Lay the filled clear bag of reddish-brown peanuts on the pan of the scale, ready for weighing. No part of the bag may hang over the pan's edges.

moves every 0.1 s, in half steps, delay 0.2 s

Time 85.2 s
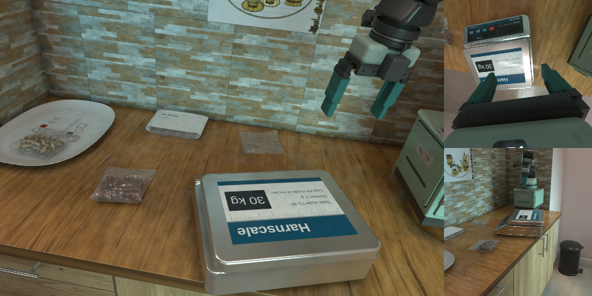C533 R566561376491599511598507521094e630448384

hold
R488504503502496500500
R470510507504488502500
R448516510504480504500
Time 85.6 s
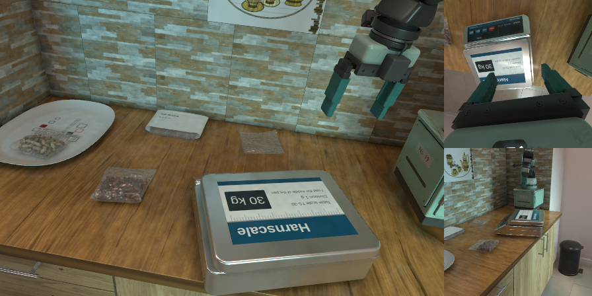C533 R565561377491599511597507522094e628448384

R425522513506474504500
R415526516508470506500
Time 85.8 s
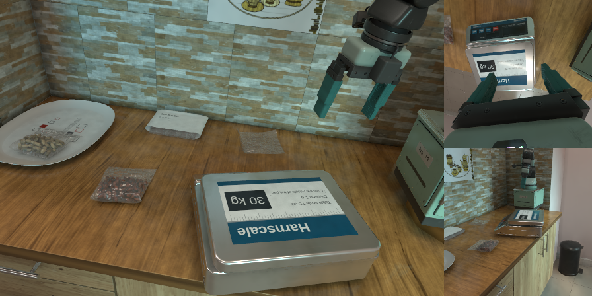C533 R559563378488599512595508529094e624449383

R411528516508466506500
R407528516510466506500
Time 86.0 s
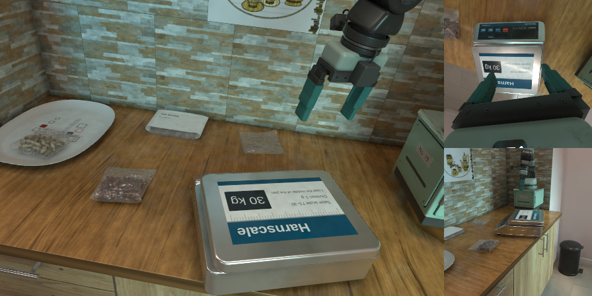C533 R547567380484598514590508543094e616452382

R405528516510466508500
R405528516510466508500
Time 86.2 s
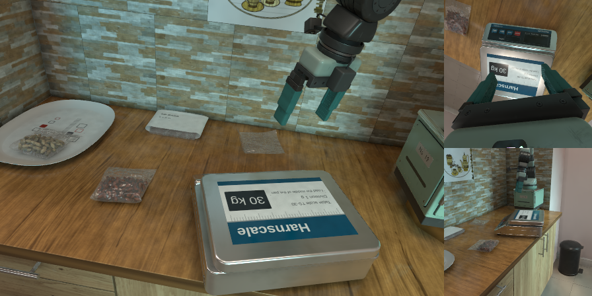C533 R537570381480597515583508555094e608455381

R407528514508466506500
R407528516508466506500
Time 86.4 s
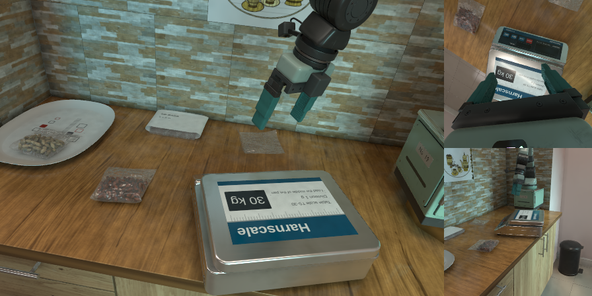C533 R527573383476596515575508565094e601459382

R407526516510466508500
R405528514510464508500
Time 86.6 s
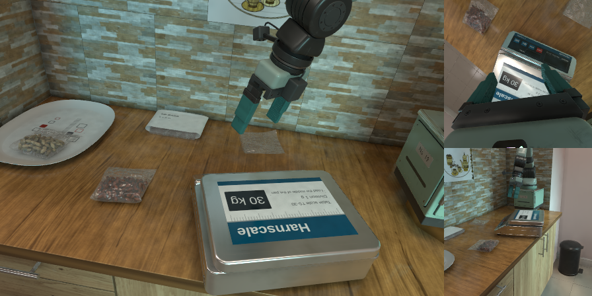C533 R519575385474595515569508572094e594463383

R407528516508466506500
R405528516508466508500
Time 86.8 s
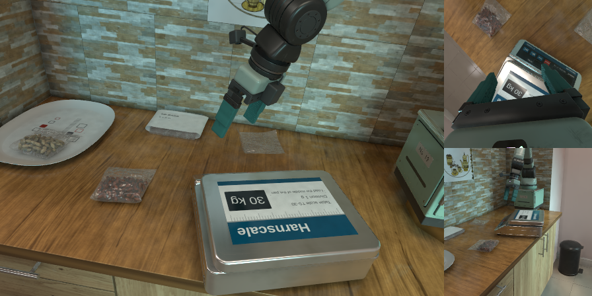C533 R506579387468594514555506583094e587468385

R405528514508466508500
R405534514508466508500
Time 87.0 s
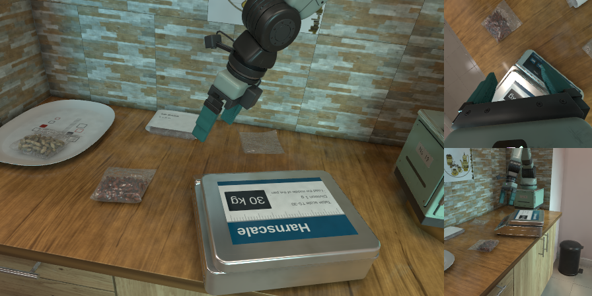C533 R499582388465593513547505588094e581474388

R405536514508468508500
R403542514506470508500
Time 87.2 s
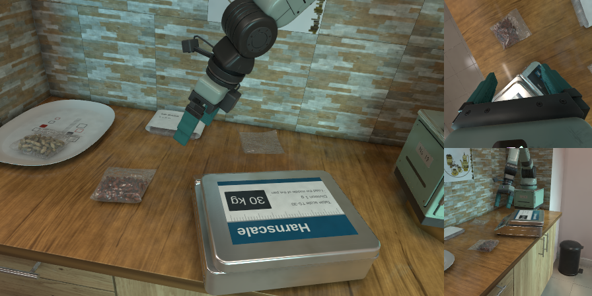C533 R486586390460591510532503595094e575481391

R407544514504472508500
R409548514504474508500
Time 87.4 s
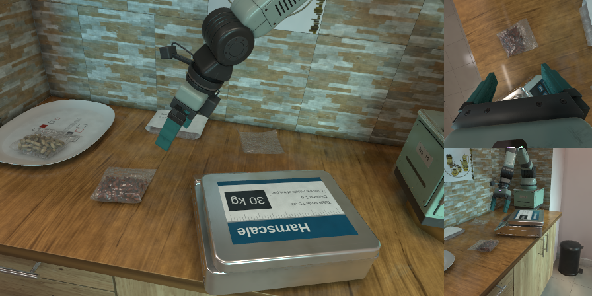C533 R478590391458590509524502597094e569490395

R413550510504476508500
R432542507502482506500
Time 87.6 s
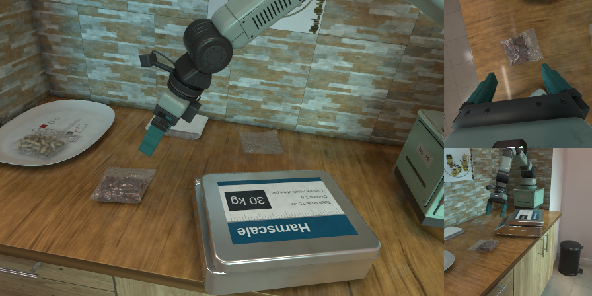C533 R468595393455589505514501599094e563501399

R450532508502488504500
R470516505500492504500
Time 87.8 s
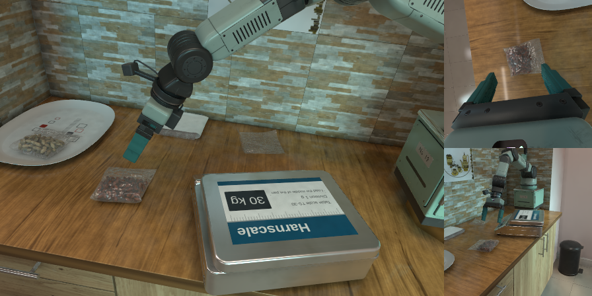C533 R459601394453588503506500600094e560511401

R490506502
hold
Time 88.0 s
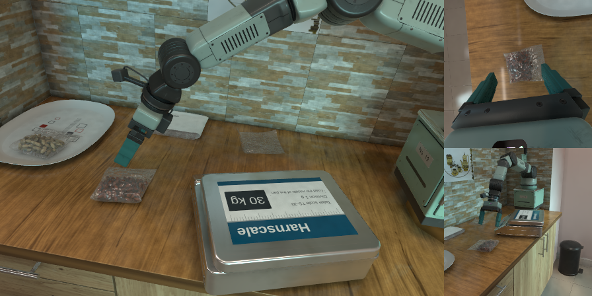C533 R456602395452588501503500600094e558516402

hold
R498502500
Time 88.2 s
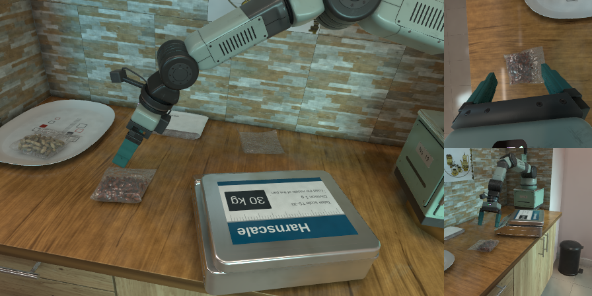C533 R456602394452588501503500600094e558517402

R494516500
R490534498
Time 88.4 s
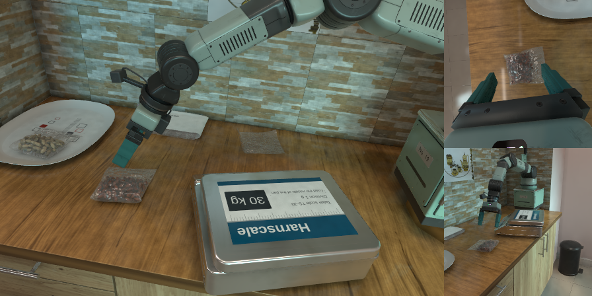C533 R456603394452587501503500600094e558517402

R486556497
R482570499
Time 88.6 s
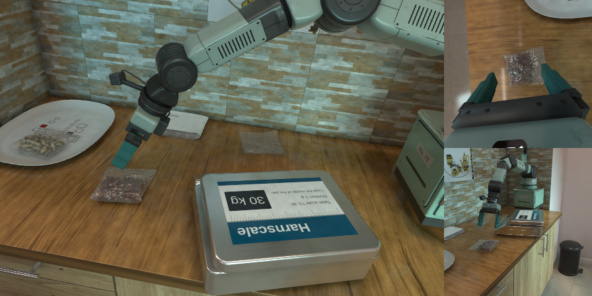C533 R455608394452588501503500600094e557521402

R480576499
R482570499
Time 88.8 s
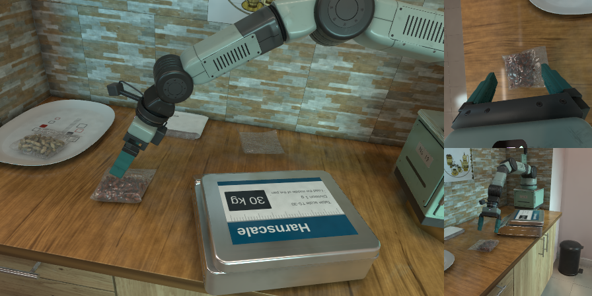C533 R453616394452588501503500600094e556529400

R486556499
R490540500
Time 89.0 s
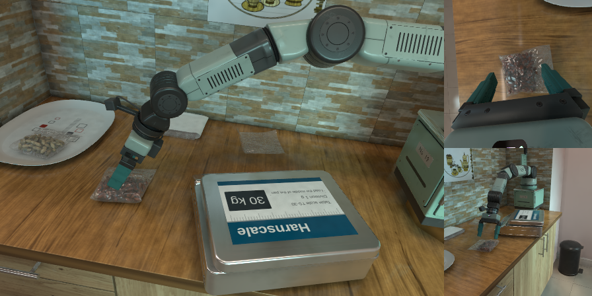C533 R451623394452588501503500600094e555540398

R494534500
R496528500
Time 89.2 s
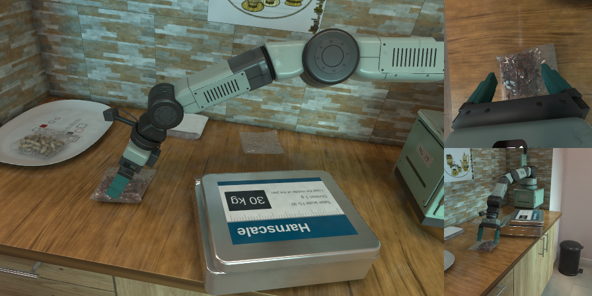C533 R450626394452588501503500600094e555548396

R498516500
R500504500
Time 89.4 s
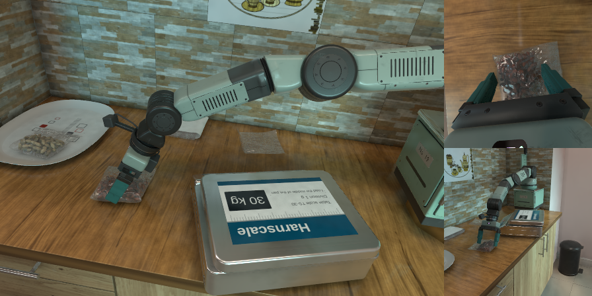C533 R450629394452588501503500600094e556554394

hold
hold
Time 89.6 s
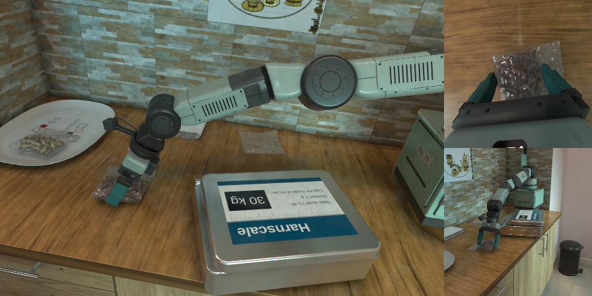C533 R450630394452588501503500600094e556554394

hold
R500502500500500500460
R500502500500500500460
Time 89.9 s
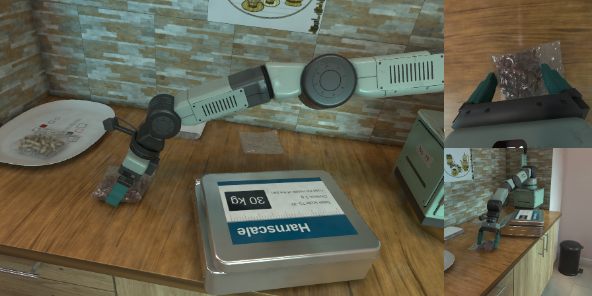C533 R450630394452587501503500600094e556554394

R500500500500500500460
R500500500500500500490
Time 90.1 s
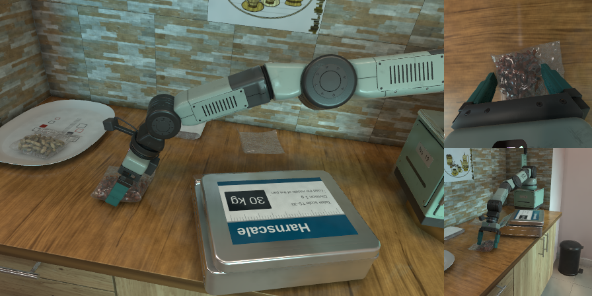C533 R450630394452587502503500600076e556555393

R500500500500500500490
R502504500500500500490
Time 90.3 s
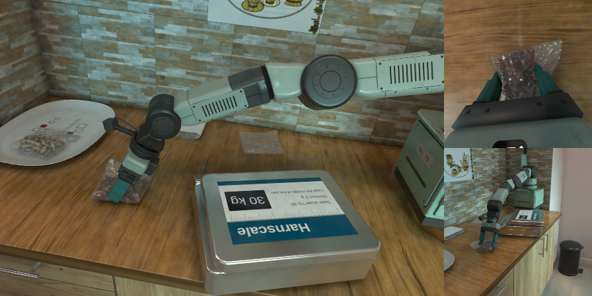C533 R450630394451587502503500600055e556554394

R502504500500500500490
R502504500500500498490
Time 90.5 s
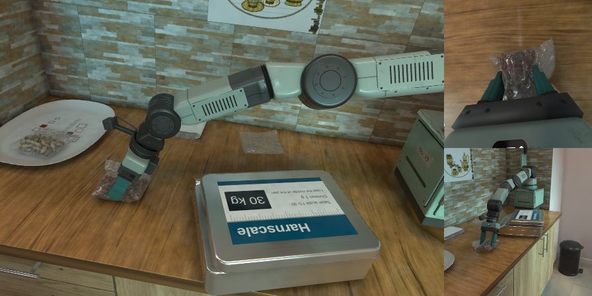C533 R450629394451587502503500600047e556554394

R502504500500500498490
R502504500500500500490
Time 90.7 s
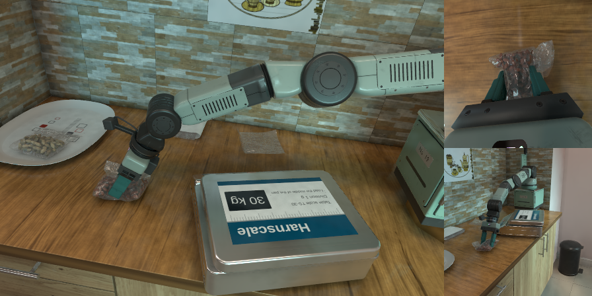C533 R450629394451587502503500600048e556554393

R502506500500500500490
R502506500500500498490
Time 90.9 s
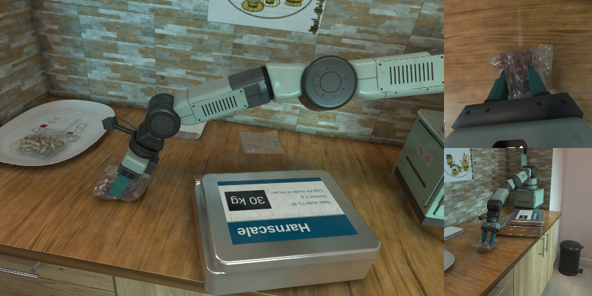C533 R450629394451587502503500600040e556554394

R504506500500500498490
R504508500500500500490
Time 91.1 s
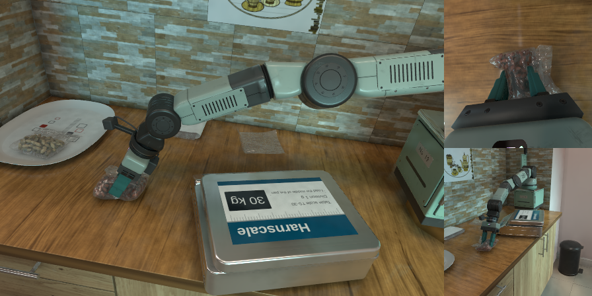C533 R449629394451587502503500600034e556555393

R504508500500500498490
R504508498498500498490
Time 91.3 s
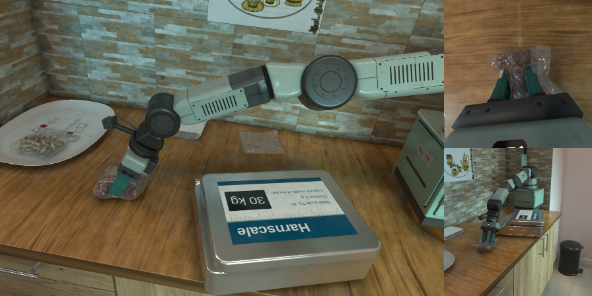C533 R449629394451587502503500600031e556554394

R504508498498500498490
R504496500500500498490
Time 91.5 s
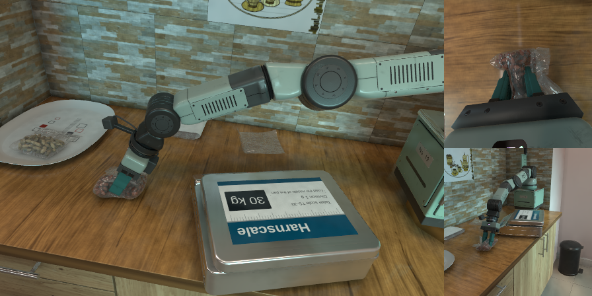C533 R449629394451587501503500600029e556554393

R504476500500500498490
R506454498500500500490
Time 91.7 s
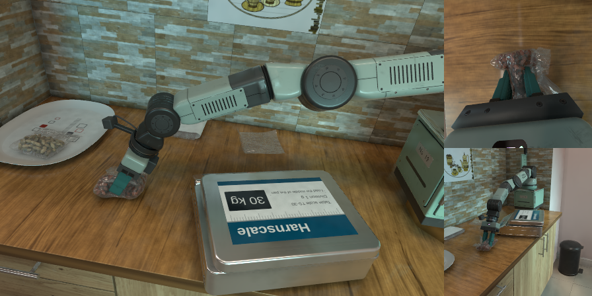C533 R449628394452587501503500600027e556553394

R508438496500498500490
R514420495500498500490
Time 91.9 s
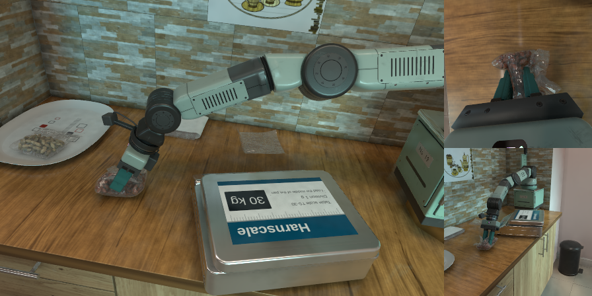C533 R450622393451587501503500600022e555545396

R522412493500498498490
R526406489500498498490
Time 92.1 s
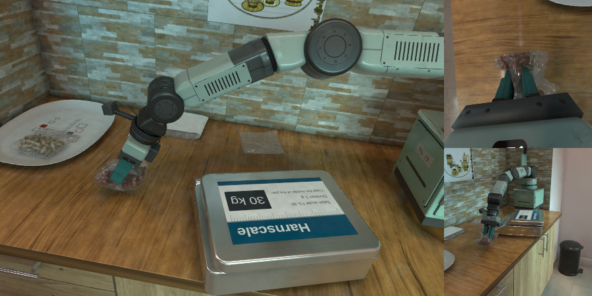C533 R452616393451587501503500600021e555533399

R526402489500496498500
R526406489500496496500
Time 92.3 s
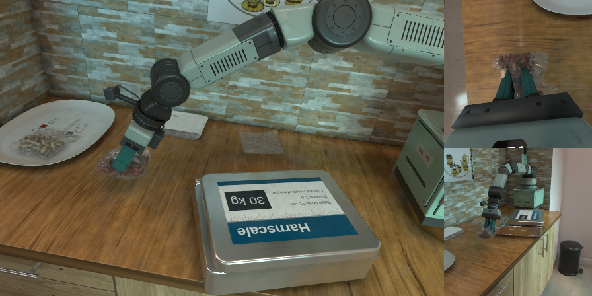C533 R455603392452588501502500600020e557521400

R526416489
R522432491500498498500
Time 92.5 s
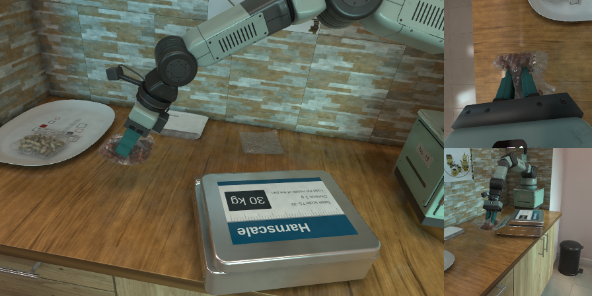C533 R457595391453588500500500600020e560511401

R516452493
R508472494
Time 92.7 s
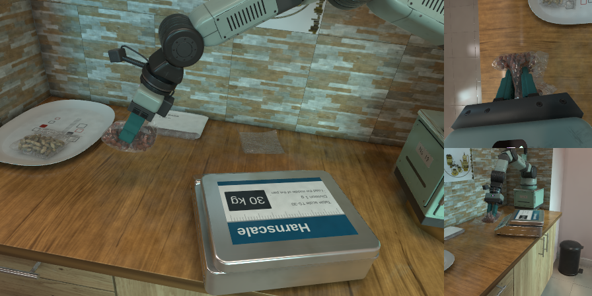C533 R460586390453588500499500600020e562504402

hold
R500498500
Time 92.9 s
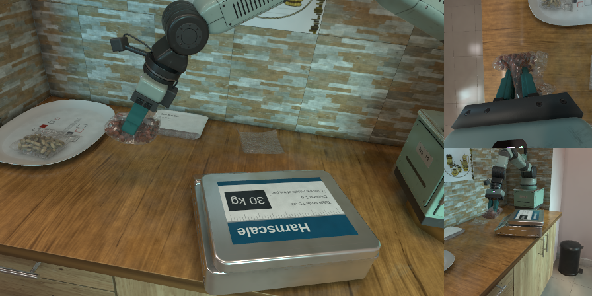C533 R461584389454589500499500600020e563502402

hold
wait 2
R518500493500498498500
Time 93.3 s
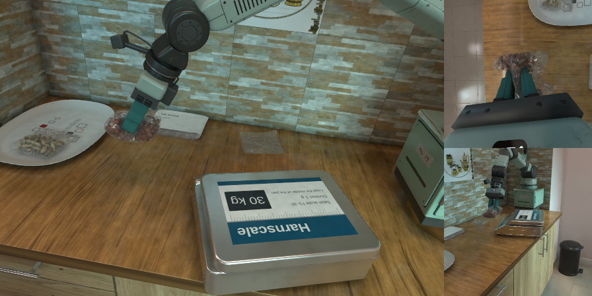C533 R461584389454589500499500600020e563502402

R541498482
R565498473500496498500
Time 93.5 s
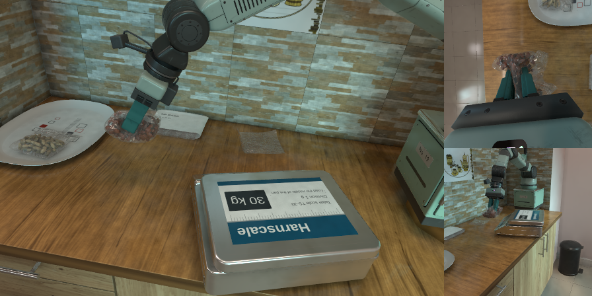C533 R464584388454589500499500600019e564500402

R582498465500494496500
R592498462500494496500
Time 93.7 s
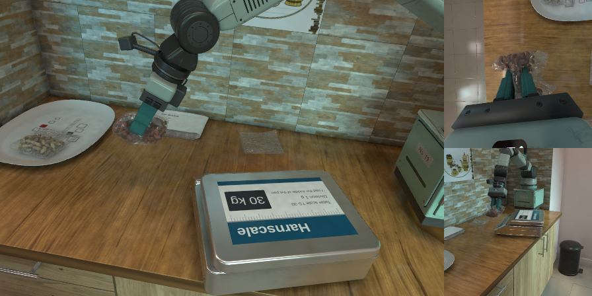C533 R472584385455589499497500600019e567494401

R596498460500494496500
R598498460500494496500
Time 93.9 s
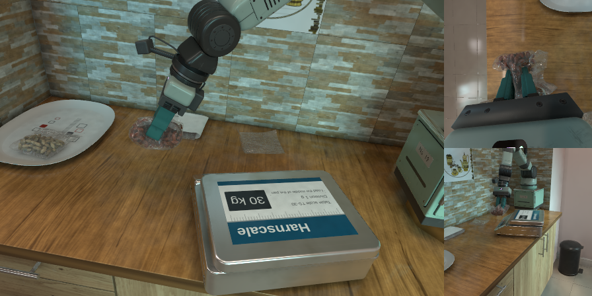C533 R479583382455589498495500600019e572486399

R596498460500492494500
R594500462500494494500
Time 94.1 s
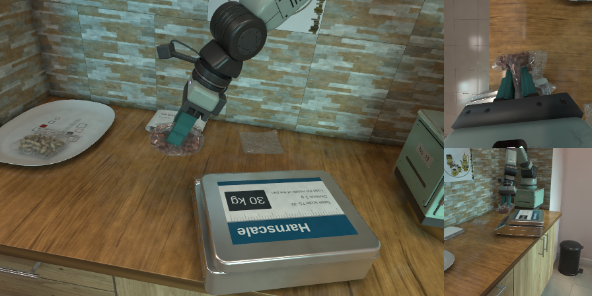C533 R493583376457590497492500600019e577479396

R594500460500494496500
R594498460500494496500
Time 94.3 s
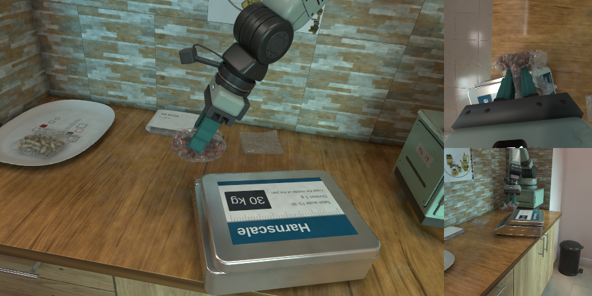C533 R503583372458591496490500600019e581473393

R596498462500494494500
R598504460500494494490
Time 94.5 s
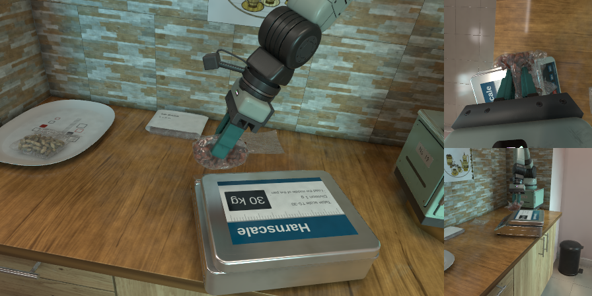C533 R511583369459591495488500599018e586469388

R592512462500494496500
R582528465500494496500
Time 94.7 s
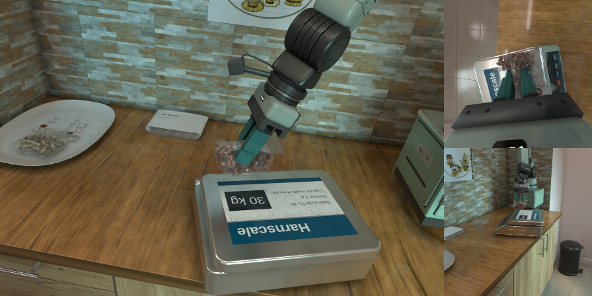C533 R524584363461592494485500599017e592464384

R567544471
R547552480
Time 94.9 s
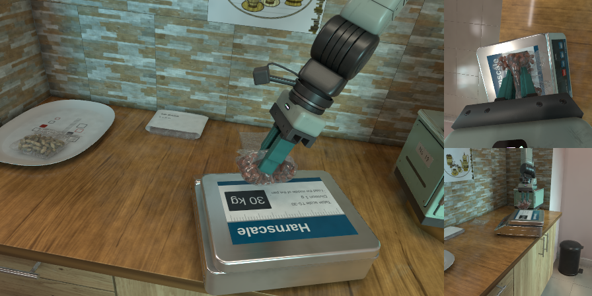C533 R531586361462592493484500599017e595463377

R522546491
R508538496
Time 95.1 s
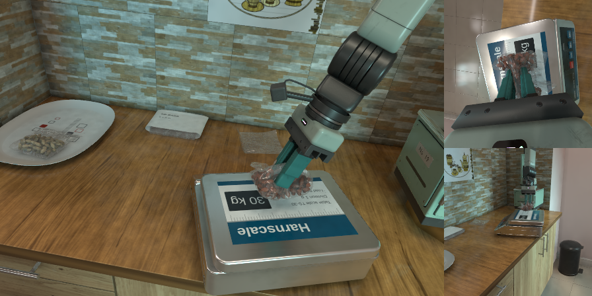C533 R537593358463593493483500599016e595465367

R502528498
R500516500
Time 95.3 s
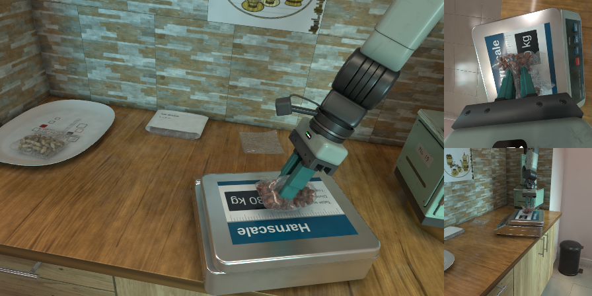C533 R538596358463593493483500599017e594468362

R502508502502500500492
R502504500500500500493
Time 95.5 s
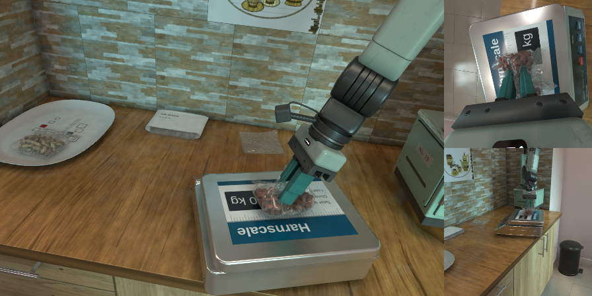C533 R537598358463592494483500599015e593469360

R502504500500500500493
hold
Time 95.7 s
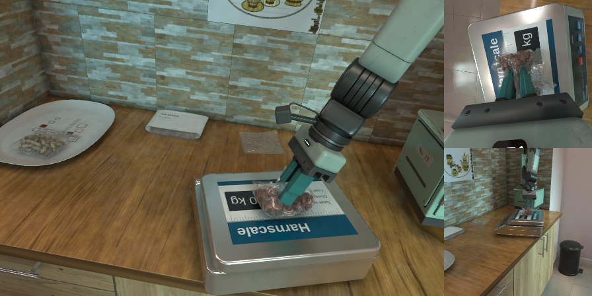C533 R538598358462592494483500599015e593469359

hold
hold
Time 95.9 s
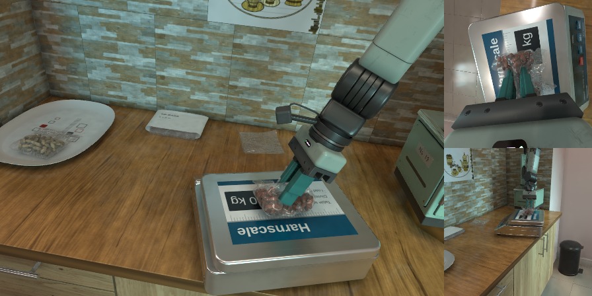C533 R538598358462592494483500599015e593469359

R500502500
hold
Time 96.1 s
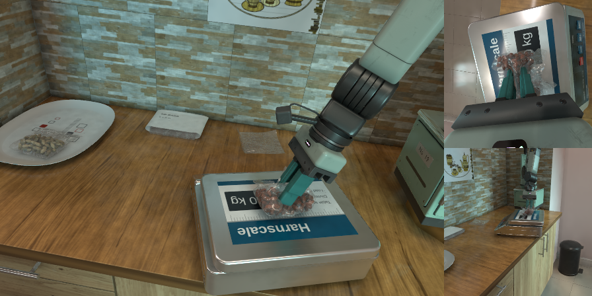C533 R538598358462592494483500599015e593469359

hold
hold
R500502500500500498540
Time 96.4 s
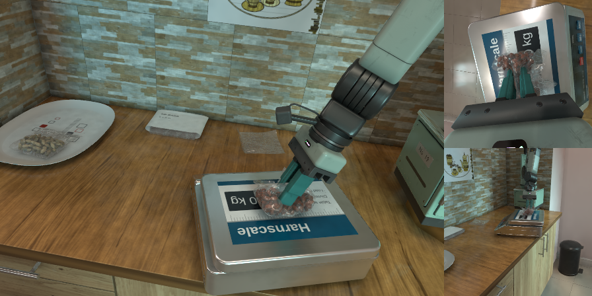C533 R538598358462592494483500599014e593469359

R500502500500500498540
R500502500500500500540
R500502500500500500540
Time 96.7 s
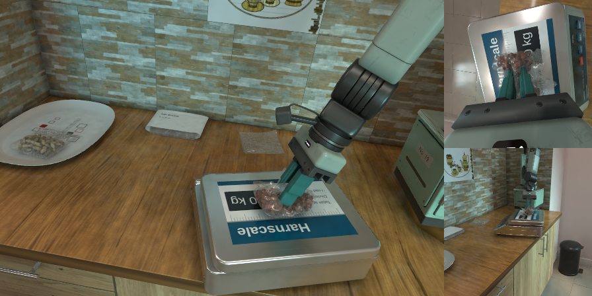C533 R538598358463593494483500599016e593469360

R500500500500500500540
R498498500500500500540
